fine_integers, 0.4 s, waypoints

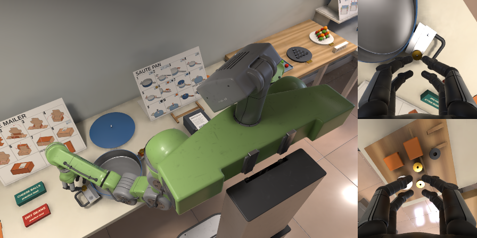R 423 -533 900, 0 0 -100, 94 -34 0, 17, tips 19 -17 147, 18 16 147, -18 17 147, -18 -17 147. L 452 507 918, 0 0 -100, -67 74 0, 18, tips 19 16 147, 18 -17 147, -18 -17 147, -18 17 146. Base. Camera -282 346 2041, 57 -28 -77, -48 -88 -3
42283,-53251,90011,-25736,-17982,-6,1708,1855,-1658,14653,1842,1650,14673,-1842,1720,14668,-1842,-1657,14663,45184,50718,91804,11279,-29318,35,1756,1882,1649,14691,1842,-1707,14655,-1842,-1655,14663,-1842,1707,14636,0,0,0

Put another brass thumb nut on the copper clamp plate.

41667,-55944,88689,-28317,-13541,-23,1730,1854,-1678,14661,1842,1680,14683,-1842,1741,14676,-1842,-1686,14672,45201,50611,91859,11277,-29317,36,1780,1839,1735,14646,1842,-1695,14660,-1842,-1658,14587,-1842,1719,14632,-8,-14,-2
